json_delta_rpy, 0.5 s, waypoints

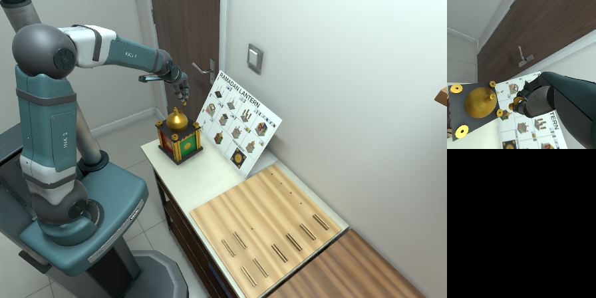R 28 549 306, 16 3 -99, -27 96 -1, 0, tips 15 40 125, 23 55 125, 6 54 125. Base. Camera 559 -129 943, -31 60 -73, 87 48 3

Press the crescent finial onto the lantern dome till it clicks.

{"arm": {"position": {"x": 2.0, "y": -1.2, "z": -1.8}, "rotation": {"roll": -0.2, "pitch": -0.4, "yaw": 0.0}, "thumb": {"thumb_x": 0.6, "thumb_y": 12.7, "thumb_z": -4.3}, "index": {"index_x": -1.1, "index_y": -6.2, "index_z": -2.2}, "middle": {"middle_x": -0.3, "middle_y": -7.0, "middle_z": -3.6}}}
